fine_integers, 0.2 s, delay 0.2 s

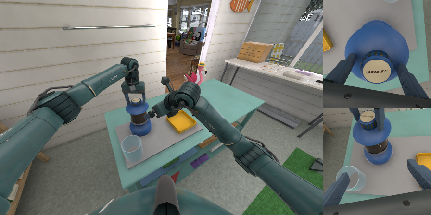R 484 36 284, 49 48 -73, 70 -71 0, 110. L 606 162 238, 0 0 -100, -2 100 0, 79. Base. Camera 115 3 605, 77 2 -63, 3 -100 0
48404,3552,28378,-24851,-10269,-9869,11000,60590,16228,23822,-380,31370,67,7931,0,0,0

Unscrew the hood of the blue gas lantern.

48410,3550,28386,-24850,-10268,-9871,11000,61125,16268,23912,-355,31365,67,4361,-12,23,-1
